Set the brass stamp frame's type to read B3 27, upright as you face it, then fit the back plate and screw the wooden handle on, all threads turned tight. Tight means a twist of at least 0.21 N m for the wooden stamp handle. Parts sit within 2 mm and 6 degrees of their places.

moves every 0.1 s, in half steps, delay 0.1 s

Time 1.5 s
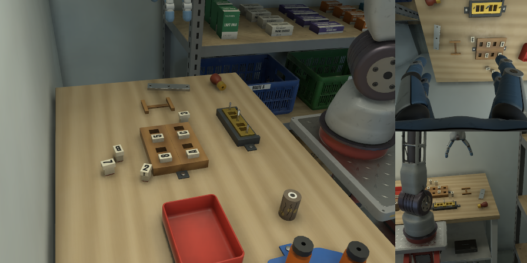C534 R489555454500600500530500405126t518426647i518574647m482574647r482426647e579468433

hold
B500504500
B500516500
B500531500
B500545500
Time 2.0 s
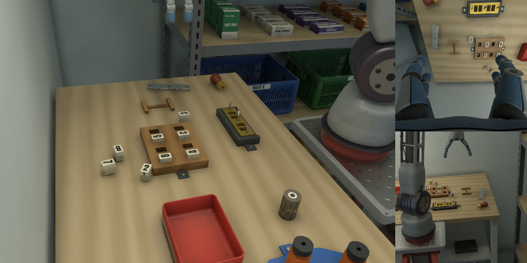C534 R491555450500600500530500405126t518426647i518574647m482574647r482426647e579468431

B500555500
B500561500
B500561500
B500556500
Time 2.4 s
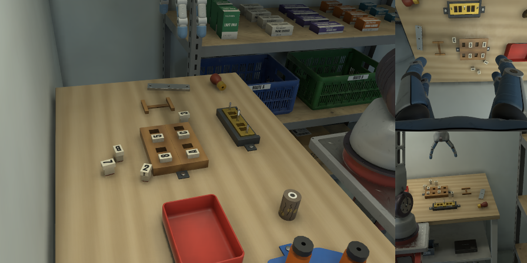C534 R498555428500600500530500405126t518426647i518574647m482574647r482426647e586468411

B500547500
B500534500
B500519500
hold
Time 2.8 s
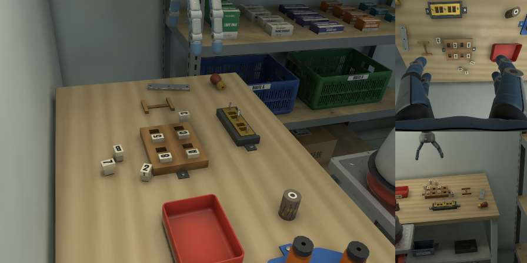C534 R503555411500600500530500405126t518426647i518574647m482574647r482426647e592468392

hold
hold
hold
hold
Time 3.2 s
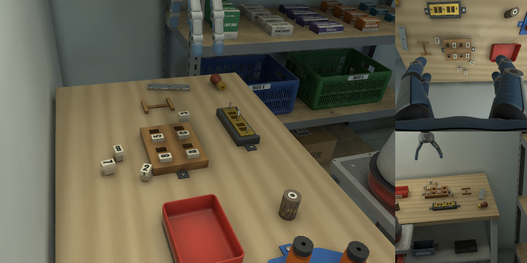C534 R503555411500600500530500405126t518426647i518574647m482574647r482426647e592468390

R498512509500514500500t500502500i500499500m500499500r500501500
R496526522500530500500t500505500i500495500m500495500r500505500
R492546538500554500500t500508500i500492500m500492500r500508500
R492560550500572500500t500510500i500490500m500490500r500510500
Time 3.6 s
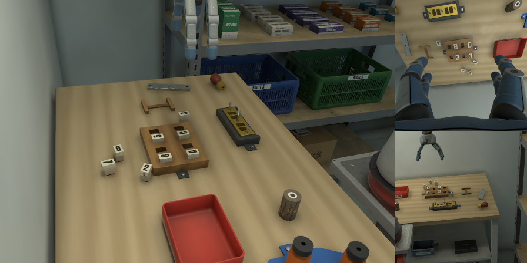C534 R503559413500600500516500401124t518430647i518570647m482570647r482430647e591468391

R491574561500586500500t500510500i500490500m500490500r500510500
R492578565500594500500t500508500i500489500m500489500r500511500
R495582566500598500500t500506500i500489500m500489500r500511500
R499580565500596500500t500505500i500489500m500489500r500511500
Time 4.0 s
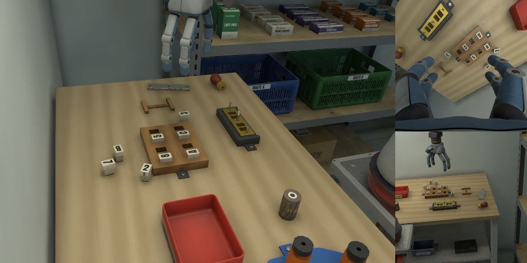C534 R501574426501600500455500411099t518442647i518557647m482557647r482443647e583471396

R499574559501588502500t500505500i500489500m500489500r500511500
R500566550502578501500t500507500i500489500m500489500r500511500
R503550537502560499500t500508500i500489500m500489500r500511500
R501532525500540500500t500508500i500489500m500489500r500511500
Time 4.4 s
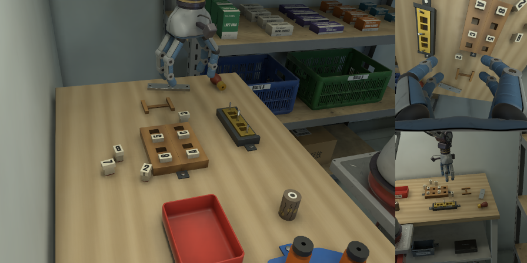C534 R501589437500600500412500452079t518449647i518544647m482544647r482456647e575475404

R500514513500520500500t500508500i500489500m500489500r500511500
Rt500509500i500495500m500495500r500505500
Rt500509500i500495500m500495500r500505500
Rt500509500i500496500m500496500r500504500
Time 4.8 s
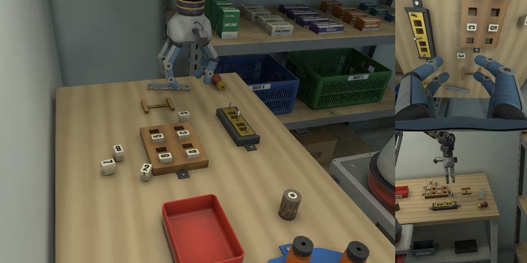C534 R501592440500600500407500464056t518462647i518533647m482533647r482467647e573477406

Rt500505500
Rt500506500
R500502500t500505499i500493498m500493498r500507498
R499516504t500502499i500500499m500500499r500500499
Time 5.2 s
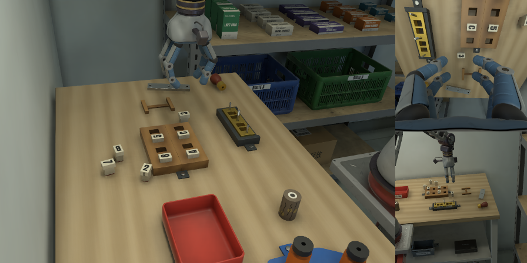C534 R501592440500600500407500464044t518469647i518529647m482529647r482471647e573477406

R495534512t500501500i500501500m500501500r500499500
R490562522
R486582529501502502500
R491586526
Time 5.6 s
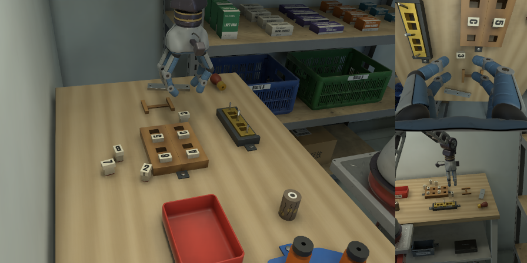C534 R499604444500600500407500464043t518470647i518530647m482530647r482470647e566482411

R496572516
R498556507
R498544501
R500526500
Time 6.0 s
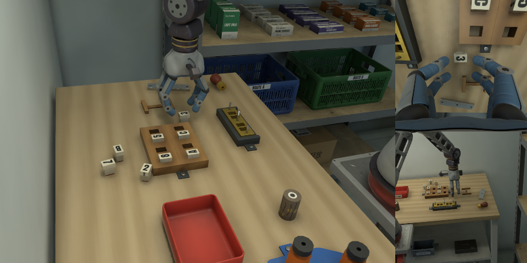C534 R499616446500600500406500465043t518470647i518530647m482530647r482470647e559487415

R500510500
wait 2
Rt500503500i500497500m500497500r500503500
Rt500507500i500494500m500494500r500506500
Rt500510500i500490500m500490500r500510500
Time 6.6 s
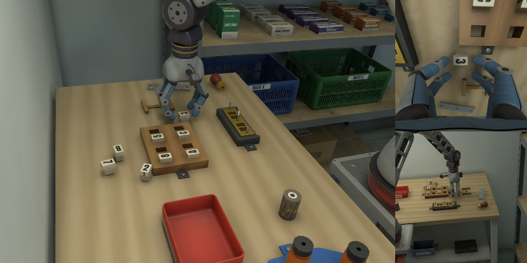C534 R499618446500600500406500465041t518472647i518528647m482528647r482472647e559488415

Rt500511500i500489500m500489500r500511500
Rt500502500i500498500m500498500r500502500
Rt500505498i500493498m500493498r500507498
Rt500509496i500487495m500488495r500512495
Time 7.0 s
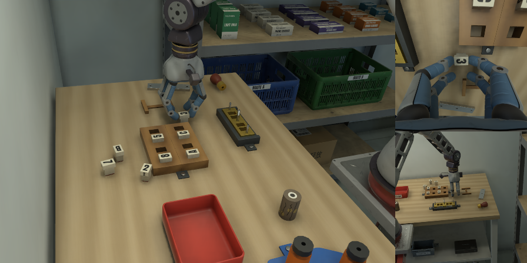C534 R499618446500600500406500465025t518480647i518521647m482520647r482480647e559488415

Rt500512496i500483494m500484494r500516494
Rt500511496
Rt500512496i500483494
hold
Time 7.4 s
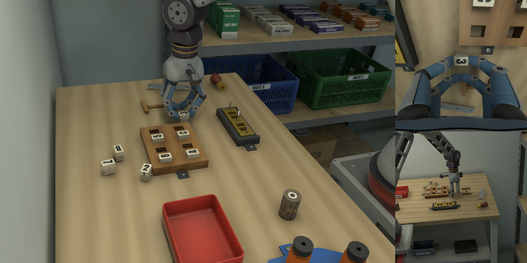C534 R499618446500600500406500465021t518482646i518519646m482507642r482493642e559488415

Rm500497499r500503499
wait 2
R500494500
R500478500
R502454499
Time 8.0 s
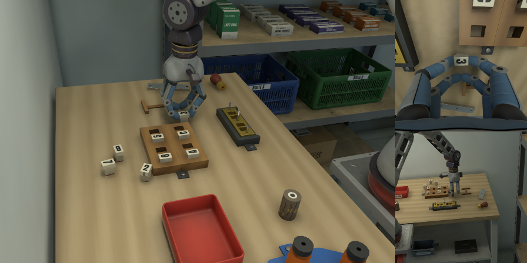C534 R499617446500600500406500465021t518482646i518519646m482507642r482493642e559488415

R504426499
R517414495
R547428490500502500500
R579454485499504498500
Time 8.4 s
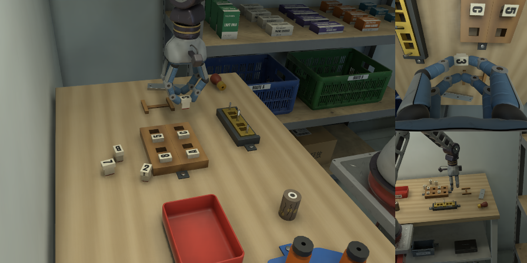C534 R500604445499600500406499465021t518482646i518519646m482507642r482493642e566482411

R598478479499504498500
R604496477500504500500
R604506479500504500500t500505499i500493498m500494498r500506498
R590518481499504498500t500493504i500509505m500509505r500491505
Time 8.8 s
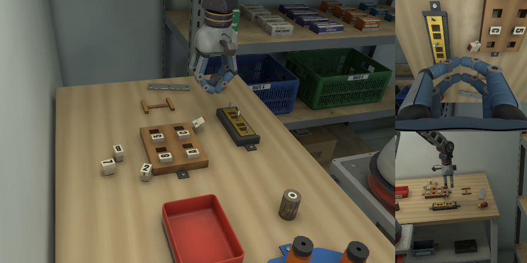C534 R519598441499600500406499467000t518492643i518505641m482507642r482493642e581473405

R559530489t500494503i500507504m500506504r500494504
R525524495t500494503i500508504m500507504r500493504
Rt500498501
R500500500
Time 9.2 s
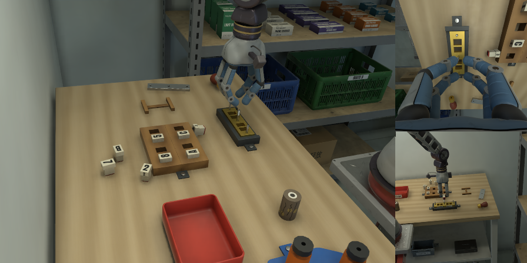C534 R532602439500600500405500469009t518487646i518512646m482512646r482488646e587471404

R500500500
R499500498500492500500t500497500i500504500m500504500r500496500
R494500495498480499500t500493500i500507500m500507500r500493500
R488500493495464497500t500490500i500510500m500510500r500490500
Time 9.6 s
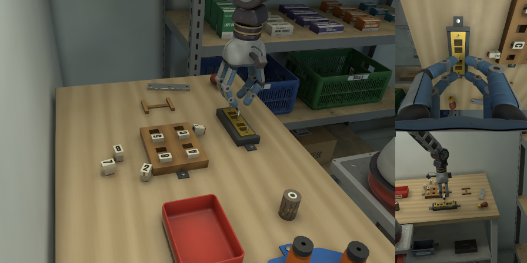C534 R532602438500600500406500465015t518484647i518516647m482516647r482484647e587471404

R483498491495448497500i500508500m500508500r500492500
R478498490494436495500
R476500488492428494500
R474500489493426492500
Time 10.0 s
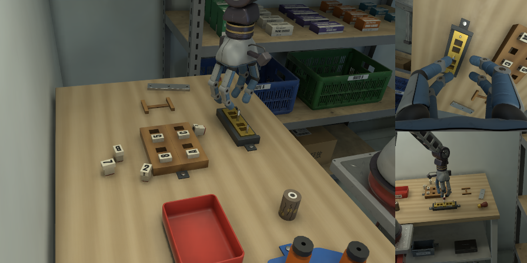C534 R528602436504600496426500432033t518475647i518524647m482524647r482476647e584472404

R474498489496428493500
R472498490496428493500
R470498490495428491500
R470500490499426490500
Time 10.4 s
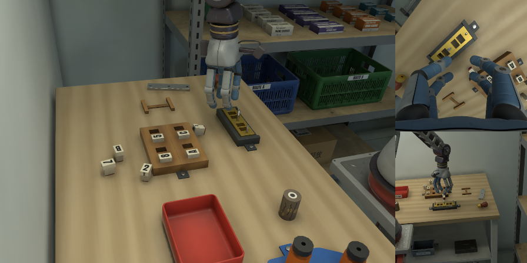C534 R523602434512599496471500404033t518475647i518525647m482525647r482475647e578474405

R467500489500428492500
R467506489501430489500
R467516489503432489500
R474536491503450489500
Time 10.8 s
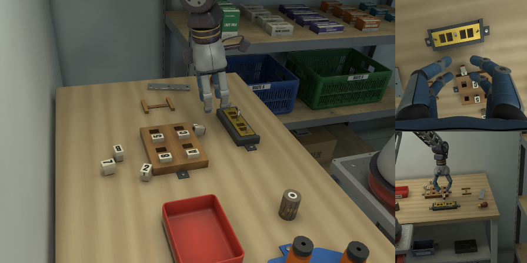C534 R516603432519598505522500402033t518475647i518525647m482525647r482475647e571477404

R486556496503476491500
R496562499502494493500
R500552500
R500542500
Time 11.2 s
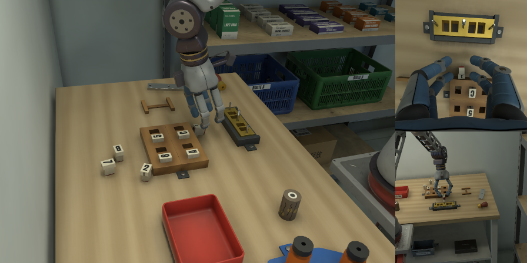C534 R514614432524597510538500408033t518475647i518525647m482525647r482475647e560484405

R500536500
R502524499
hold
hold
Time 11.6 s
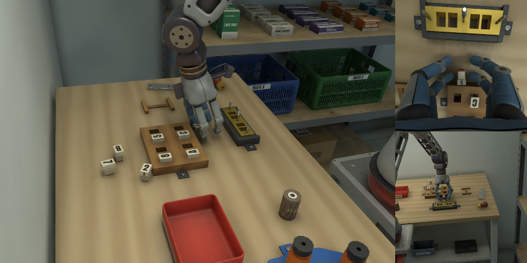C534 R514619432524597510538500407033t518475647i518525647m482525647r482475647e557486405

Rt500501500m500499500r500501500
Rt500504500i500496500m500496500r500504500
Rt500508500i500493500m500492500r500508500
R501500502t500510500i500490500m500490500r500510500
Rt500505500i500495500m500494500r500506500
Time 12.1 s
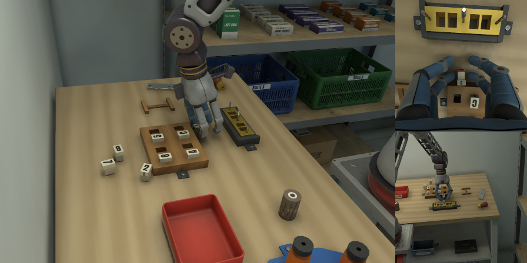C534 R514619432524597510538500407020t518483647i518519647m482518647r482482647e557486406

Rt500505500i500495500m500494500r500506500
Rt500502499i500498499m500497499r500503499
Rt500506498i500492497m500492497r500508497
Rt500509496i500486494m500486494r500514494
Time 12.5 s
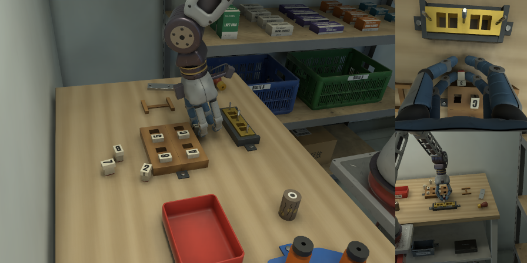C534 R514619432524597510538500407011t518487646i518515646m482514647r482486647e557486406

Rt500512495i500482492m500481491r500519491
Ri500487494
Rt500503498i500495498m500487494r500513494
Rt500496502i500505503m500497499r500503499
Rt500495502i500506503
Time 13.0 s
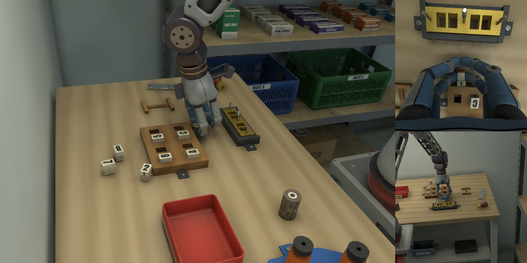C534 R514619432524597510538500407000t518493644i518505643m482512646r482487646e557486406

Rt500497501i500505502
R502492501t500504498i500496498m500489496r500511496
R508478506t500509496i500488494m500483493r500517493
R505474525t500509496i500487494m500482492r500519492
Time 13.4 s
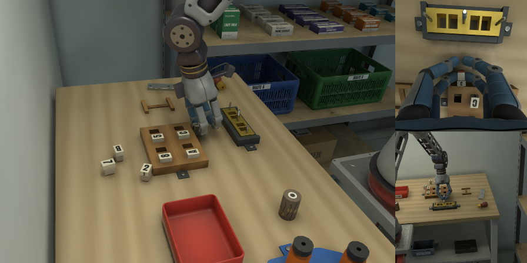C534 R514618432524597510538500407000t518492644i518508644m482513646r482487646e557486406

R495480554m500482492r500518492
R483490576t500499500i500501500m500492497r500508497
R480496587t500495502i500506502m500497499r500503499
R482506579502500499500
